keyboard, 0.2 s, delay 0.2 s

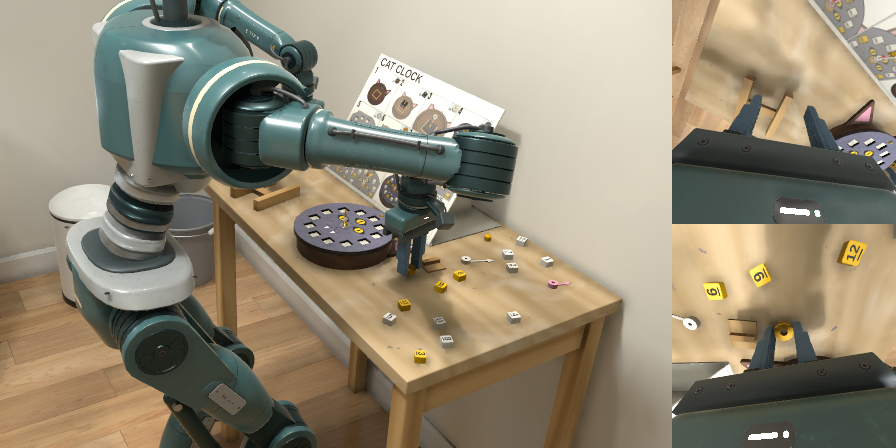R 167 713 1177, 0 100 1, -74 0 -67, 26. L -59 640 1516, -1 100 -1, 84 0 -55, 60. Base. Camera 1519, 2 47 88, 100 -4 0

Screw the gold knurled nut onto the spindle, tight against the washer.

R> a14 r16 w16 q15 x8
